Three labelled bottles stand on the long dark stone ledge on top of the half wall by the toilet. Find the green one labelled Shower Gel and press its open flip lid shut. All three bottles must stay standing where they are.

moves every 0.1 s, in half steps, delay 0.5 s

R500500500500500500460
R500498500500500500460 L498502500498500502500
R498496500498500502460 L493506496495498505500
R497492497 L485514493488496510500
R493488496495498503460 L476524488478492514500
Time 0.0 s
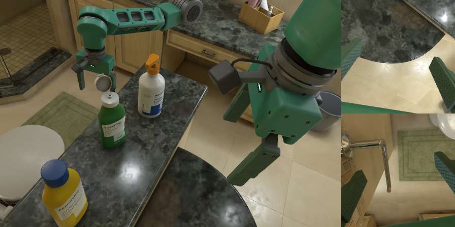C549 R455667415498599488403501526104e527615485 L534577305484599500508501600104e595544379

R489480493493498505460 L468534487471490518500
R487474493488498506460 L462540487468488522500
R488470489488498506460 L458540488468488524500
R487466487487496505460 L455540492468488525500
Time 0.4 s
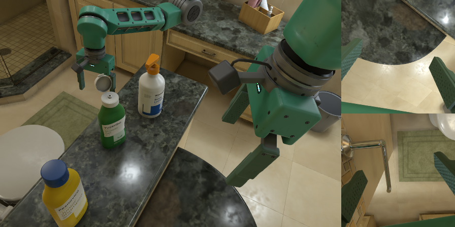C549 R454666415498599487403501526096e527615485 L533578304481598497507505600104e596547380

R485462484486496507460 L454540494469488528500
R487460485486496507460 L458538495469488528500
R490460481486496507460 L460536495469488528500
R492458482486496507467 L462532497469490528500
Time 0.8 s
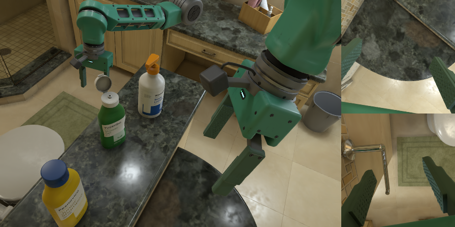C549 R452662414495598481403499524060e528615485 L526585302470592476498525597104e597564386

R494458480486496507500 L466530498469490528500
R497456479486496507500 L467528499469490530500
R497456477486498507500 L471526500469490530500
R497454475486498507500 L475524503469490530500
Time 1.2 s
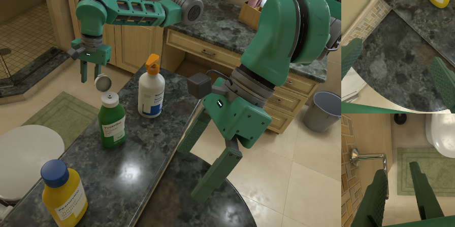C549 R450654410491596472402497522024e528615486 L517592301457579455484542589104e601580396

R502456474486496507500 L479520503469492530500
R504456474488496508500 L483518504469494530500
R506456475488496506500 L487516505469494530500
R506456475488498506500 L490514508469496530500
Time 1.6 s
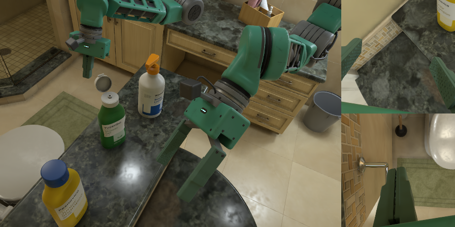C549 R449646406487592463402494520000e528615486 L511598301448559438469555578104e605592405

R506458475488498506500 L491514512468500532500
R510460474490498506500 L493514513470504532500
R510464476493498505500 L490516516475510527500
R509470479495498503500 L486514517483516521500
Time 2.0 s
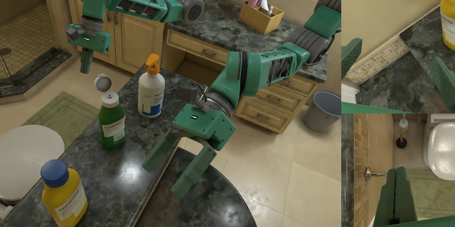C549 R450637402484588455402491518000e528615486 L508602302442534426454562564104e611600413

R508476483495498503500e497502497 L484516517490520516500e506484499
R507478485495498503500e498504500 L487516511493518513500e501454496
R505482489e495502497 L488512506496512509500e494426488
R504486491e495500497 L488508510499512504500e490410488
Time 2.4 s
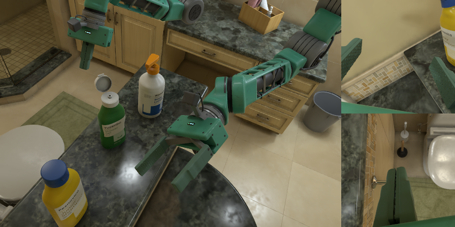C549 R451629397481584450402489518000e528615486 L506605304436508423443562554104e615606417

R504490493498500500500e498498498 L492506510502512502500
R504490493 L493510511502512500500
R503490495498500502500 L492512510502512500500
R502488492 L490510508502510500500
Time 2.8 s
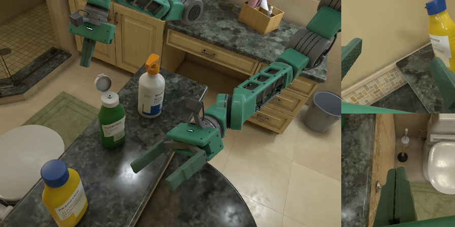C549 R452625394480582447402488517000e527615485 L503608307428498431443560557104e616599417

R506490493498498502500 L490510508502512500500
R507484487498498502500 L487518511506518499500
R510472482495498503500e497502497 L480526518511528496500e487464475
R514464474 L476534523516534493500
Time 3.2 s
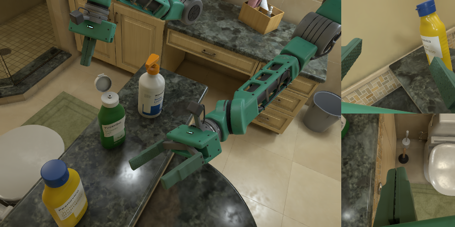C549 R453623392480582446402488517000e527615484 L502609309423498436447559561104e614588415

R516464473495498503500 L477536528519536490500e487472466
R516464473 L481534529522536486500e489480469
R518464475495500503500 L485530529522536484500e490490471
R518462473 L487530530522534483500e489488469
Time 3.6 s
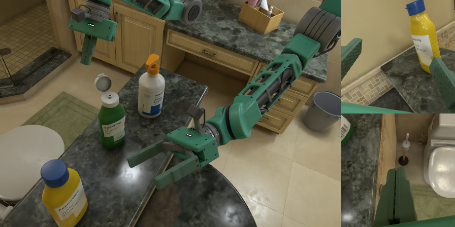C549 R454620390480581444402486516000e526615484 L499612311416500446455557569104e613582412

R518464473498498502500 L491526533522534483500e488490471
R518464473498498502500 L492522535522532483500e488492471
R518464473 L496520536523532481500e488496471
R520466474e490500481 L497518538521532480500e486500472
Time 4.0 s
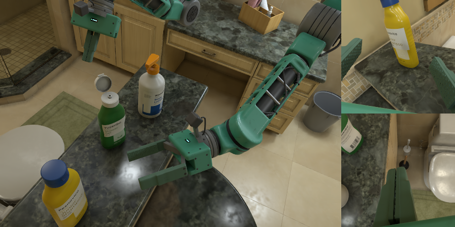C549 R457613385478579442402485516000e524615481 L495619317406513468478549584104e610578406

R518464473 L497516540521532478500e482500469
R518466473e490494481 L496514544519532480500e478500468
R518466473500498502500 L496514546519532478500e476498468
R520468474e492496480 L495512550519534478500e470496469
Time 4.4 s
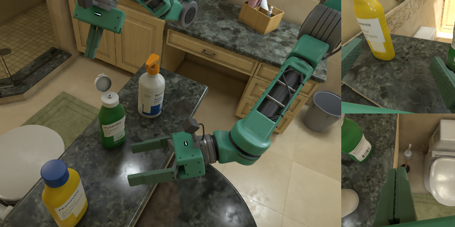C549 R461606380478577441403484516000e521615477 L494624323404527491502538593104e608577400

R518468475e495498485 L492512552517534477500e466494468
R515474479 L490512553517532479500e462488469
R512480484e492496482 L488516555517528481500e460482470
R509484488 L489514547516522485500e465482476
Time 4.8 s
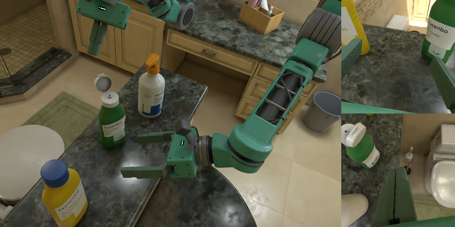C549 R465599375478577440403484516000e519613471 L493627331409539515526523594104e605577395

R506488493500500498500e496496491 L493506533510516490500e475486484
L496506520506510493500e486494491
R502498498
L500500502
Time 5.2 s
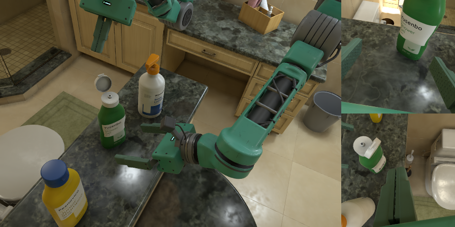C549 R468594371477577440403483515000e517612466 L491629341421548539547507588104e598575389

hold
hold
R499508496 L493502503
R498518491e502500502 L481506510e493508505
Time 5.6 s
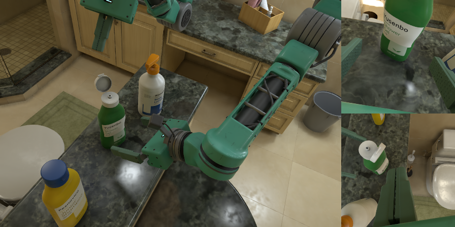C549 R469593370478577440402484515000e516611465 L490630346427550547554500584104e594573386

R496534483e503500505 L465510521e484516507
R493544476e506504510 L453514528e476514507
R492552472 L443514534
R492550472 L443514532500500500460
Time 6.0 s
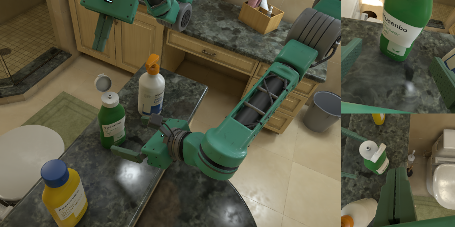C549 R469593370478577440402484515000e516611465 L490630346427550547554500584104e594573386

R493540478 L455510527500500500460
R495526487 L471508518500498500460
R499514494 L488504510
L497502503500500500460
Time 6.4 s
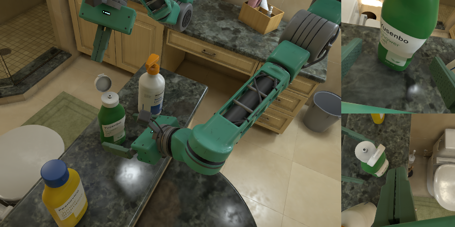C549 R467602365478577441402484515000e517612466 L480633352427550547554500584104e590575387

R500500500 L500498500500500500466
hold
hold
hold
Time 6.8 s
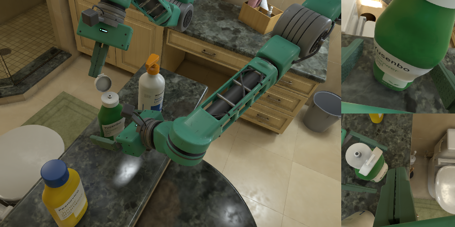C549 R467607362478577440402484515000e518613467 L475634355427550547554500584091e586573388

hold
hold
hold
R503496497
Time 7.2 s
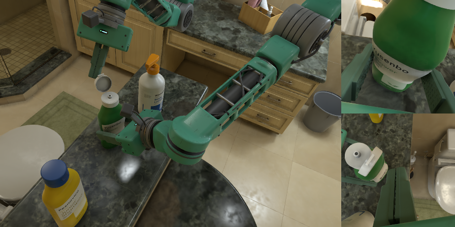C549 R467607362478577440402484515000e518613467 L475634355427550547554500584062e586573388

R506492491
R512488484
R515486481
R517486477
R518486475
R519486469
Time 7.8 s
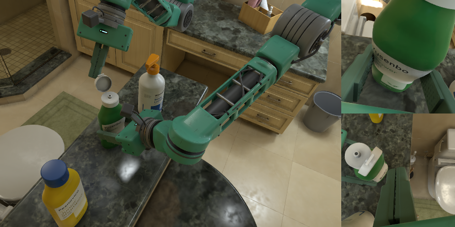C549 R467606362478577440402484515000e518613467 L475634355427550547554500584061e586573388

R522486464
R526488459
R529488455
R523498462
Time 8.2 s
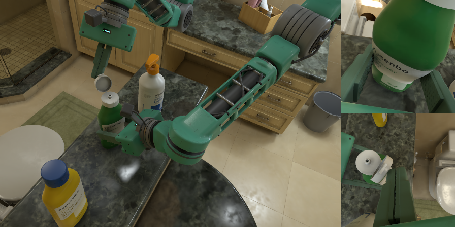C549 R470604358478577440402484515000e517612463 L475634355427550547554500584061e586573388

R514508472
R510522484
R504522491
R503524497
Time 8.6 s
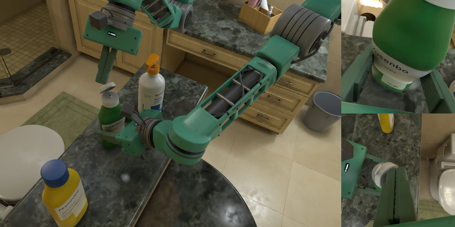C549 R474601351478577440402484515000e517609457 L475634355427550547554500584061e586573388

R500524500
R502528502
R501534504
R501536504
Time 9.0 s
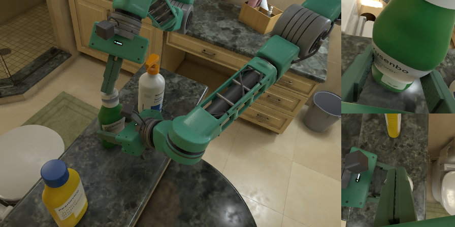C549 R477603346478577440402484515000e518609456 L475634355427550547554500584061e586573388

R501542504
hold
L500500500
hold
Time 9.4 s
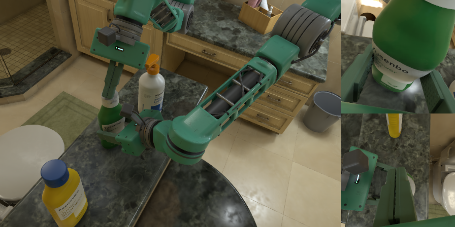C549 R477605346478576439403484515000e518610458 L475634355427550547554500584061e586573388

hold
R501532504
R501520504 L500500500500500500540
R500504502 L500500500500500500540
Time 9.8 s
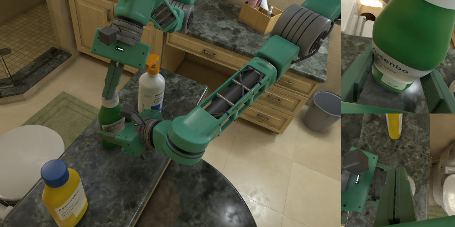C549 R477605345477575438403483516000e519610459 L475634355427550547554500584061e586573388

R500490502506500499540 L500500500500500500540
R499472504504500501540 L498500500500500500540
R501454504500500500540 L500500500500500500540
R504444511500500500540 L503498497500500500537
R506442518500500500540 L509500496e508510502
R511440525500500500540 L520496486e516518502
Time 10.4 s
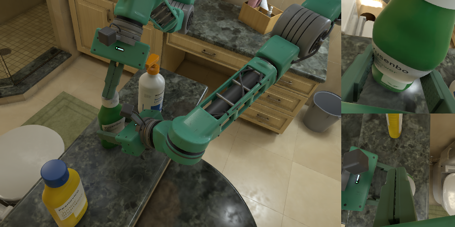C549 R477604346478577440403484515000e518610457 L475634355427550547554500584062e586573388

R512440529500500500540 L533492479e524524501
R513446532500500500540e495492487 L548488470e531518497
R511454531500500500540e495496487 L557484464
R510466527500500500540 L560484462
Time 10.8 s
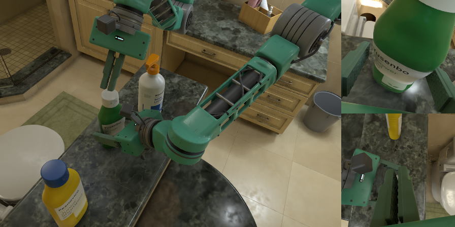C549 R478596347478577441403484515012e517607453 L475634355427550547554500584089e586573388

R508472520500500500540 L558484462
R505484513502500498540 L545488471
R502490509502500498533 L531494480
R501494504 L514496491
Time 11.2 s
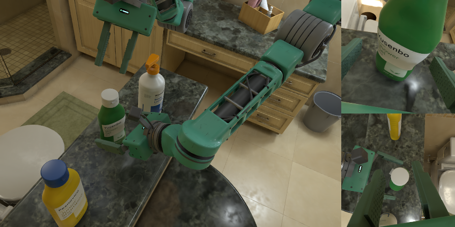C549 R480585353478577440403484515048e516606451 L482632350427550547554500584104e591577388

hold
R500500500
hold
hold
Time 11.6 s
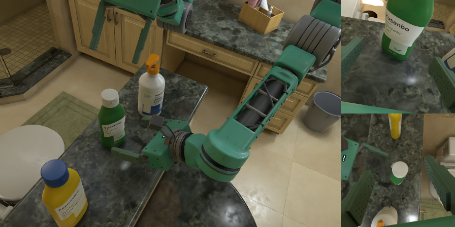C549 R481580357478577441402484515088e515605450 L493629343427550547554500584104e596578387

hold
hold
hold
hold
